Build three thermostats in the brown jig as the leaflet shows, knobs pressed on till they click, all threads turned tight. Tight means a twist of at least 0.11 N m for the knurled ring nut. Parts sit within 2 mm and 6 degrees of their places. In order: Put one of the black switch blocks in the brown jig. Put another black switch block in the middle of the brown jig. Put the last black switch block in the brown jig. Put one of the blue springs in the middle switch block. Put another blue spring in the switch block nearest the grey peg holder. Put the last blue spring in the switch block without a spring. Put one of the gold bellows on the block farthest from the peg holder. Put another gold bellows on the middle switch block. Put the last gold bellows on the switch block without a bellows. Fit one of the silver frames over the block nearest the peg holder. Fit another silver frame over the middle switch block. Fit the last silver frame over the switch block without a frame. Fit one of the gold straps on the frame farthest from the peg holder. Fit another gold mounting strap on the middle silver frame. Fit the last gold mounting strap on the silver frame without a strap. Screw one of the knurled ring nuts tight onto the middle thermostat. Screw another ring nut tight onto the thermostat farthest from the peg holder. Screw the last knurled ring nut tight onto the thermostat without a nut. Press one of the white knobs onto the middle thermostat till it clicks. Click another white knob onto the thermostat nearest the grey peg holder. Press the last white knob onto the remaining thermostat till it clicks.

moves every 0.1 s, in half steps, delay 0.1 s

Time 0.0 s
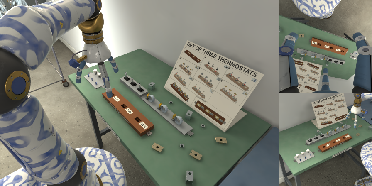C540 R464598382500600500455501589142t500418647i571541647m429541647e446539303

hold
B500503500
B501510500
B501520500
B501529500
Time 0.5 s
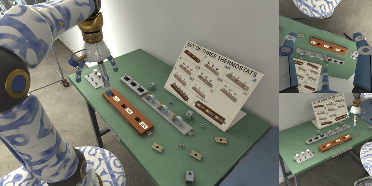C540 R462598385500600500455500589142t500418647i571541647m429541647e445539307

B502536500
B502542500
B502545501
B502545501
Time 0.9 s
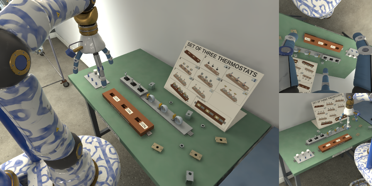C540 R455598402500600500455500589142t500418647i571541647m429541647e438539323

B503542500
B502538500
B502532500
B501523500
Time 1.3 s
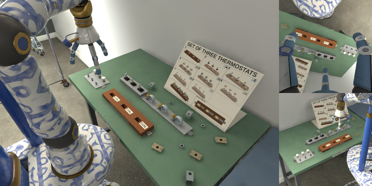C540 R448598417500600499455501589142t500418647i571541647m429541647e431539339

B501513500
hold
hold
R506506505t500502500i499499500m501499500 B500500500
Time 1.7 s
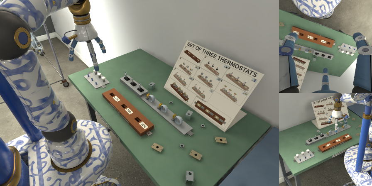C540 R447598420500600500455501589142t500418647i571541647m429541647e430539342

R509514514500502500500t500507500i494497500m506497500
R516522522500504500500t500512500i490494500m510494500
R520528526500506500500t500511500i490495500m510495500
R526534531500506500500t500508499i491495499m509495499
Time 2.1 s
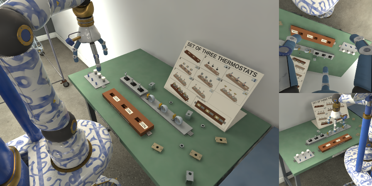C540 R450602424500600499457501590125t500430647i561535647m439535647e430539347

R529538536501506498500t500506500i491495500m509495500
R529540536501508498500t500505500i491494500m509494500
R527540536500508500500t500506500i490494500m510494500
R528542538500508500500t500507500i490494500m510494500
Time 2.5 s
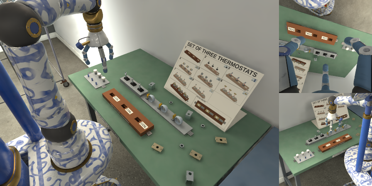C540 R456611432500600499462501592102t500437647i550529647m450529647e432539357

R531542538501506498500t500508500i490494500m510494500
R529540536503506500500t500508500i490494500m510494500
R528540538503508500500t500508500i490494500m510494500
R528540538501508498500t500508500i489494500m511494500
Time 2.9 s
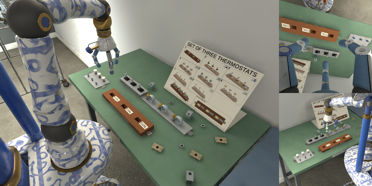C540 R462620441500600499467501594077t500448647i538522647m462522647e434540368

R529540536501506498500t500509500i489494500m511494500
R529540536501506498500t500512500i489494500m511494500
R529540536503508500500t500512500i489494500m511494500
R528540538502508501500t500512500i489494500m511494500
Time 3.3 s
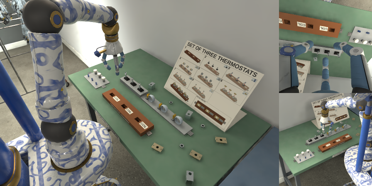C540 R469629449500600500472500596048t500461647i525514647m475514647e437543379

R529540536500506500500t500512500i495497500m505497500
R529540536501506498500t500512500i495497500m505497500
R529540536501508498500t500513500
R527540536501508498500t500504498i492495497m508495497
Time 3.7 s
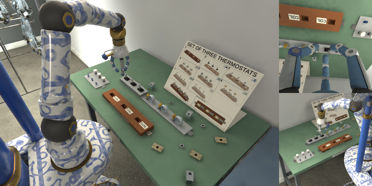C540 R475638457500600499477501597027t500477647i518510647m482510647e441548390

R528542538503506500500t500515492i478487487m522487487
R529542536503506500500t500502500i497498499m503498499
R529540536500506500500t500510497i492495495m508495495e513532546
R527540536500508500500t500514494i485492489m515492489
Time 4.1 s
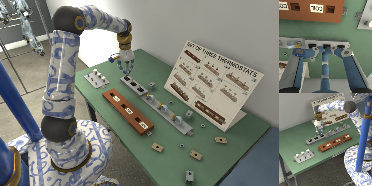C540 R481647465500600499482500598005t500485644i507504642m493504643e444555401

R525540535501506498500t500496503i509506504m491506504
R525536529501506498500
R519528524
R511522515503502500500t500497501
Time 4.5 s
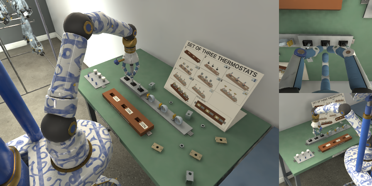C540 R486654472500600499486501599018t500482647i515508646m485508646e448562408

R506518505503502500500
R502510501
hold
hold
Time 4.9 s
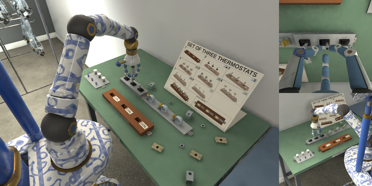C540 R486657473500600500487500599021t500482647i516509646m484509646e449563409

hold
R497508503
R496518505t500503500i498499500m502499500
R496522505t500503499i497498499m503498499
R496520502t500506498i493496497m507496497
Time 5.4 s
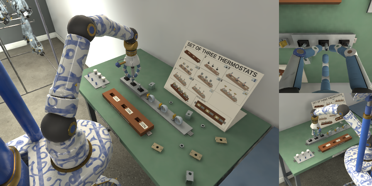C540 R486660474500600500487500599019t500483647i515509646m485509646e449564411

R497518500t500501500i499500500m501500500
R500514500t500502499i497498499m503498499
R501508498t500498501i502501502m498501502
hold
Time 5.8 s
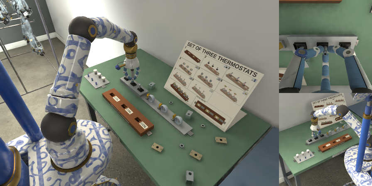C540 R486663474500600500487500599011t500486645i512507645m488507645e449565412

hold
Rt500501500i498499500m502499500
Rt500504500i496498500m504498500
Ri496497500m504497500
Rt500504500i497498500m503498500
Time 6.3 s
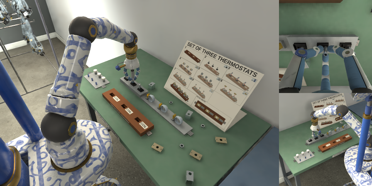C540 R486663474500600500487500599010t500487646i511506647m489506647e449565412

Rt500501499i497498498m503498498
Rt500504497i493496495m507496495
Rt500505497i492496495m508496495
Rm507497496
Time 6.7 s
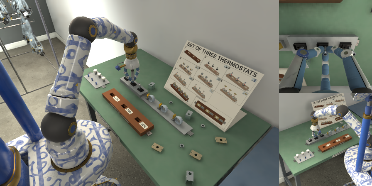C540 R486663474500600500487500599006t500488646i509505646m491505646e449565412

Ri494497497m506497497
hold
hold
R500482500
R500466497
